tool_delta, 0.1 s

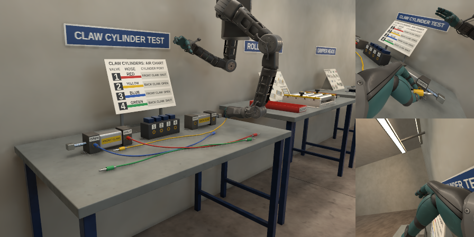R 43 -84 1755, 11 41 -90, -72 -60 -36, 96, tips 15 -12 123, 21 106 124, 4 106 125, -13 107 122. L 309 323 1622, -14 44 88, 97 22 5, 3, tips 12 -34 124, 17 -58 125, 7 -45 62, -10 -43 56. Base. Camera 413, 0 21 98, 100 -1 0

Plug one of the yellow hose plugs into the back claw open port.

Rt500500500i500500500m500500500r500500500 L494500500515496492497t505488496i502512496m500500500r500500500 B500500500
